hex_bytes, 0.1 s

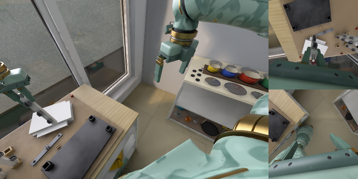R 140 228 310, 0 100 0, 90 0 44, 110. L -431 311 250, 0 100 0, -83 0 -56, 20. Base. Head -26 45. Camera 640, 0 71 71, 100 0 0

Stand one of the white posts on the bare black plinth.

8008008008008008000007FF7167E47FD80099EFC8800800800800800
